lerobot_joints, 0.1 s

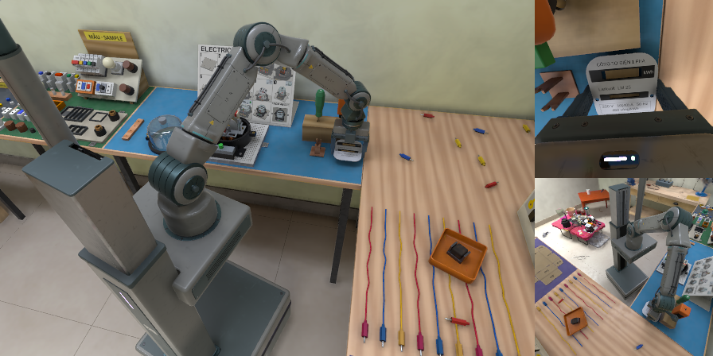R joints 10 49 -30 90 29 49 -66, 555 -282 24, 0 0 -100, 27 -96 0, 91. Torso joints 456. Base. Camera -325 -520 824, 58 38 -72, 50 -87 -6
{"j1.pos": 9.9, "j2.pos": 48.9, "j3.pos": -29.7, "j4.pos": 89.9, "j5.pos": 29.3, "j6.pos": 49.2, "j7.pos": -66.2, "grip.pos": 83, "t1.pos": 456.0, "forward.pos": 0.0, "left.pos": 0.0, "turn_left.pos": 0.0}

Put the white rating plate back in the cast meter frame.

{"j1.pos": 9.7, "j2.pos": 48.2, "j3.pos": -30.0, "j4.pos": 90.0, "j5.pos": 28.9, "j6.pos": 49.8, "j7.pos": -65.9, "grip.pos": 79, "t1.pos": 456.1, "forward.pos": 0.0, "left.pos": 0.0, "turn_left.pos": 0.0}
